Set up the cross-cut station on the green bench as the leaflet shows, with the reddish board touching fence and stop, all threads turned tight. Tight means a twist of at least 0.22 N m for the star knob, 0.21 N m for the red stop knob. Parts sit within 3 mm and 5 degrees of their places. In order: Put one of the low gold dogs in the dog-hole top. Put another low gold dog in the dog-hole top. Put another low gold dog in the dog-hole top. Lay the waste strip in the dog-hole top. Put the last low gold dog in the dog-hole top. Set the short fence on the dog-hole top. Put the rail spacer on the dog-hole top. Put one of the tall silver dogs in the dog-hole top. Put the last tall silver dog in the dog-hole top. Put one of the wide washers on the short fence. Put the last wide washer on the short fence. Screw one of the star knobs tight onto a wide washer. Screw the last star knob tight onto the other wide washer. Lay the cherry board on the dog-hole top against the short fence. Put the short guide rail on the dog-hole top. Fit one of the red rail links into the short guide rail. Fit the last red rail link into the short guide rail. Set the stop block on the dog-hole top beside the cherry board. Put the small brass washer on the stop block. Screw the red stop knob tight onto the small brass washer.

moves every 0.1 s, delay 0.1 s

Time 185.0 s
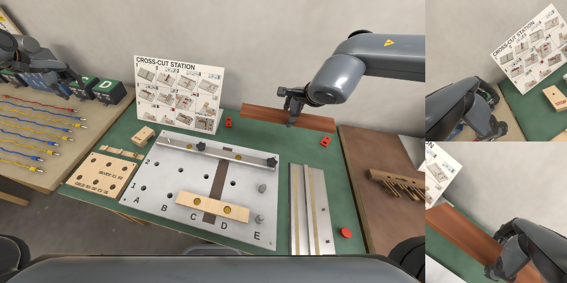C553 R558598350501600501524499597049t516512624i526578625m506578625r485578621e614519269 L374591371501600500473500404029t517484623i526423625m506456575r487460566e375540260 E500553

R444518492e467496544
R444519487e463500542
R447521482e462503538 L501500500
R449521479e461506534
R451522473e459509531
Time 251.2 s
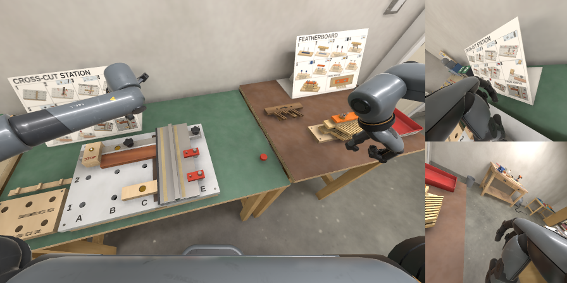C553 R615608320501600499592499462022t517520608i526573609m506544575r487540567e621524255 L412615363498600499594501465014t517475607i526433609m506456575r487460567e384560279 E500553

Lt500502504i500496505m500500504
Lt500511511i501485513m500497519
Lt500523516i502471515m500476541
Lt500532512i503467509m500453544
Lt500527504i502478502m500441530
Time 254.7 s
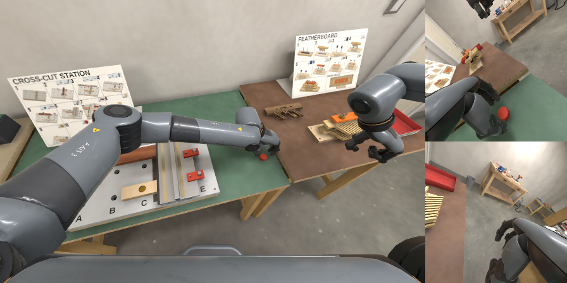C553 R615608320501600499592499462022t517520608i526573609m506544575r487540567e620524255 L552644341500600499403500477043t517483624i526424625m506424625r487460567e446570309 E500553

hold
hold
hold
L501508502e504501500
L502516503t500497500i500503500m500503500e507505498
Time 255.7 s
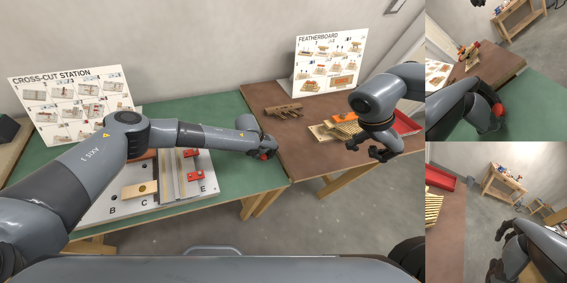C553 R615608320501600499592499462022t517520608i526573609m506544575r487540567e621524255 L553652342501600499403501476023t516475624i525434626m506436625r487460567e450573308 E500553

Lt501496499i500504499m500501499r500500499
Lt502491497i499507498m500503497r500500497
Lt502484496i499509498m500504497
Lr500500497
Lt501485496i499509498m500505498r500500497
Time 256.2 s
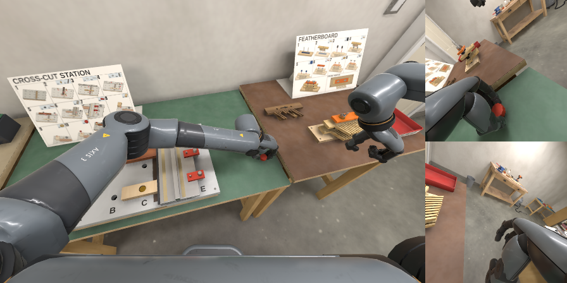C553 R615608320501600499592499462022t517520608i526573609m506544575r487540567e621524255 L553652342501600499403501476022t516474624i525435625m506437624r487460565e450573308 E500553

Lr500500497
Lr500500497
L500499500
L499495500t502486497i499510497m500506498r500500497
L497483500
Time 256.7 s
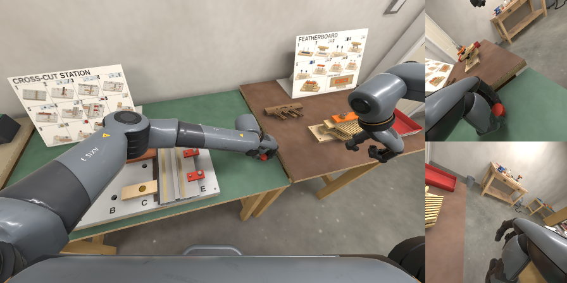C553 R615608320501600499592499462022t517520608i526573609m506544575r487540567e621524255 L553651341501600498403501476022t516474623i525435625m506437624r487460561e450573308 E500553

L491472500
L474467500501499500500r500499498
L458468500500497500500
L447474499499497500500e446480498
L442480499499497500500t503485496m500505498r500499499e444480492
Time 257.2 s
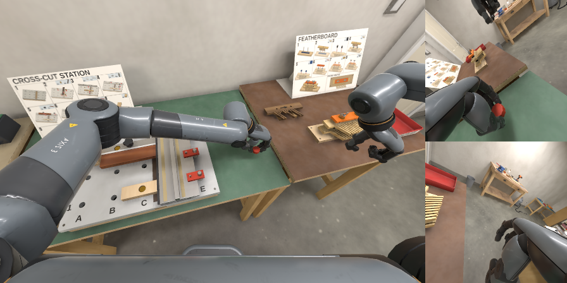C553 R615608320501600499592499462022t517520608i526573609m506544575r487540567e621524255 L540636341501600499404501473022t516474624i525435625m506437624r487459557e436566309 E500553

L440483499500497500500e446482487
L440486499500497501500e448482482
L439488499499497501500e451481478
L439488499499497500500e454479474
L439489499499496500500
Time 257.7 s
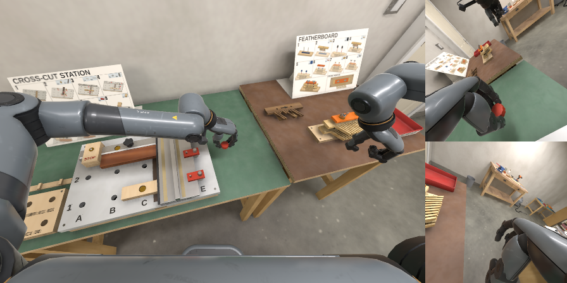C553 R615608320501600499592499462022t517520608i526573609m506544575r487540567e621524255 L507628341502600500405501468022t516474624i525435625m506437624r487458557e406556301 E500553

L439491498499496501500
L438492498499497501500
L439492499499497501500
L439493499499497501500
L438494499499496500500e479479463
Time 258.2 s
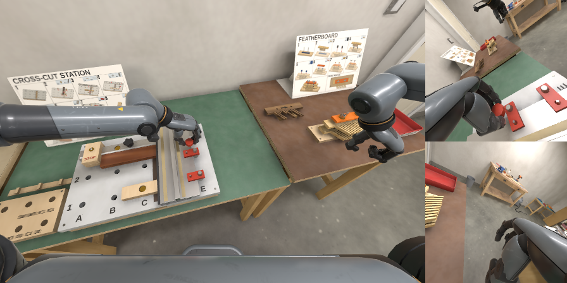C553 R615608320501600499592499462022t517520608i526573609m506544575r487540567e621524255 L474622340501600500408501461022t516474624i525435625m506437624r487458557e385545282 E500553

L438494499499496500500
L438494500500497501500
L437495499499497501500
L438495499499496500500
L438496500499496500500
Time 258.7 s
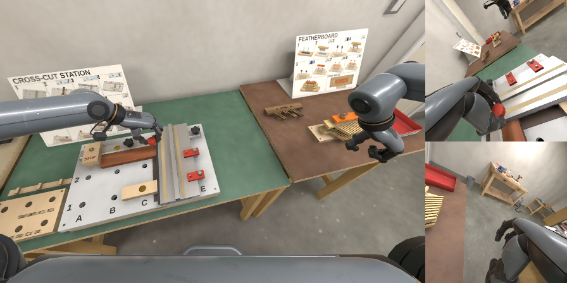C553 R615608320501600499592499462022t517520608i526573609m506544575r487540567e621524255 L440619339501600499411501455022t516474624i525435625m506437624r487458557e376536261 E500553

L438497499499497500500
L438497499500497500500
L438498500500496501500
L438500499499496501500
L439502499499497500500
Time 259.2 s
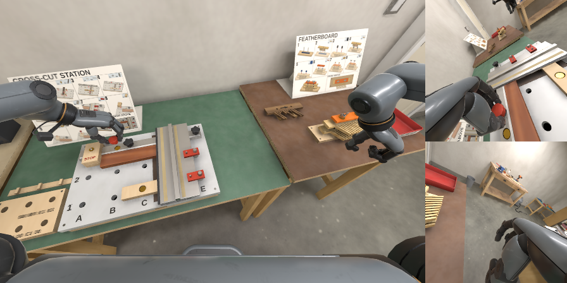C553 R615608320501600499592499462022t517520608i526573609m506544575r487540567e621524255 L406618338501600499414501448022t516474624i525435625m506437624r487458557e374532250 E500553

L443506499500497500500
L449511499500497500500
L465516499
L482519500499499501500e501505510
L494513500
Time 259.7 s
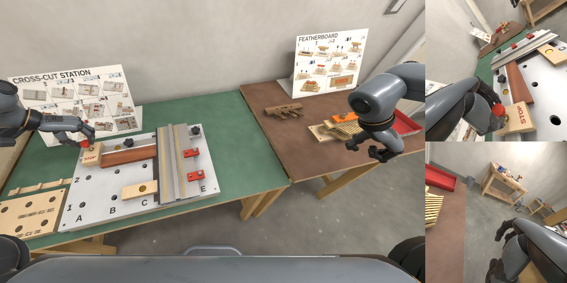C553 R615608320501600499592499462022t517520608i526573609m506544575r487540567e621524255 L380624337502600499417501445022t516474624i525435625m506437624r487458557e374535250 E500553

hold
hold
hold
hold
hold
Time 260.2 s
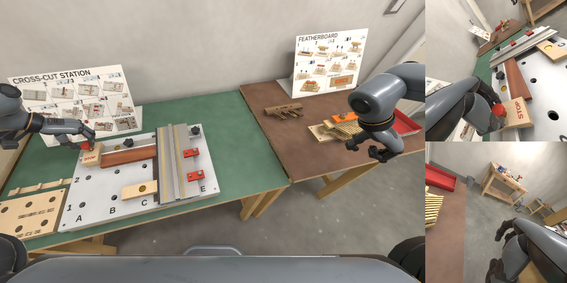C553 R615608320501600499592499462022t517520608i526573609m506544575r487540567e621524255 L379626337501600498417500444022t516474624i525435625m506437624r487458557e374535252 E500553

hold
hold
hold
L501500502500500501500
L502501504499500502500
L502503504499500502500
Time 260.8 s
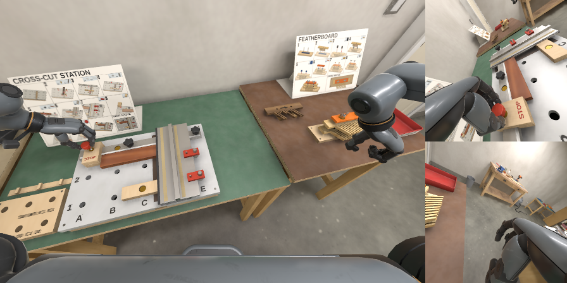C553 R615608320501600499592499462022t517520608i526573609m506544575r487540567e621524255 L380626338500600498417499444022t516474624i525435625m506437624r487458557e374535253 E500553

L501504502
L501505500
L500505499
L500503499
hold
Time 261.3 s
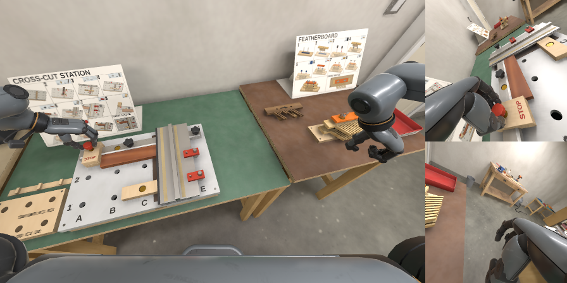C553 R615608320501600499592499462022t517520608i526573609m506544575r487540567e621524255 L380628339499600498417498444022t516474623i525435625m506437624r487458557e374536254 E500553

hold
L500503500t501491498i500506498m500503499
Lt500498500i500501500m500501500
Lt500501500i500499500m500499500
L496502500t500501500i500498500m500498500
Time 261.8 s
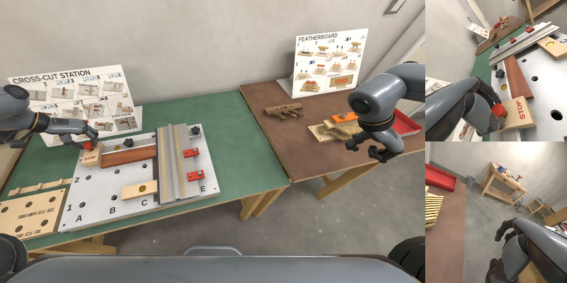C553 R615608320501600499592499462022t517520608i526573609m506544575r487540567e621524255 L380628339499600498417498444023t516476624i525435625m506437624r487458557e374536254 E500553

L480501504501500498500t500501500i500498500m500497500
L469499507502500497500t500502500i500498500m500497500
L489498497t501506500i501492500m500492500r500501502
L515500484t501508500i501491500m500490500r500501505
L523498474t501505500r500502506
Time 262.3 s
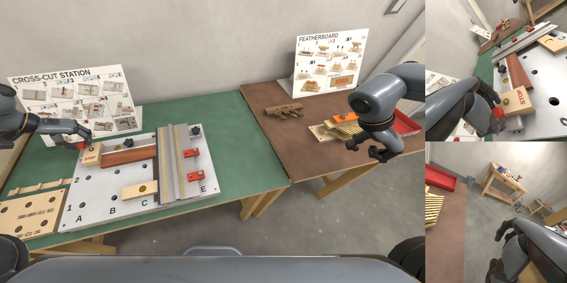C553 R615608320501600499592499462022t517520608i526573609m506544575r487540567e621524254 L375628338502600499417501444033t516480624i526429625m506431624r487458558e375538255 E500553

L522498474t500502500r500501506
L528500498t500499500m500498500r500501505
L530502523t500499500r500500504
L509503527i500500499
L485501519
